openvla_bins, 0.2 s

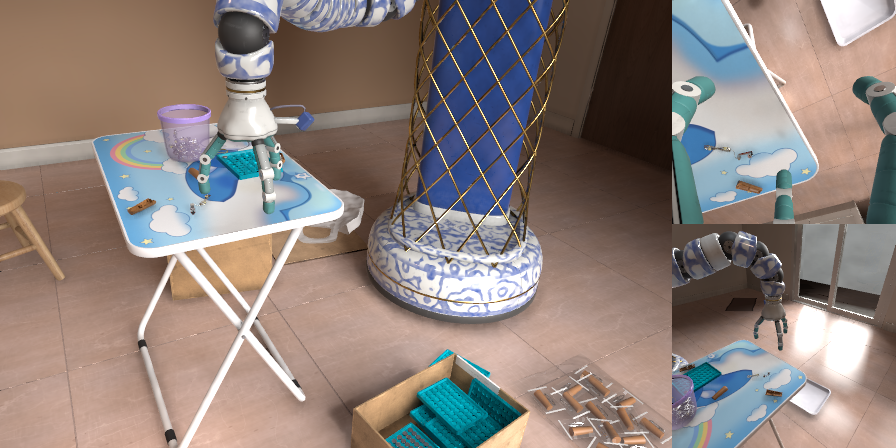R -142 -61 871, -4 88 47, -48 39 -78, 129, tips 0 -73 147, 63 36 147, -63 36 147. Camera 445, 4 -88 -47

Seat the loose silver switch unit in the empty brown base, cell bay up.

113 130 137 131 103 115 205 128 131 128 123 126 128 133 126 128
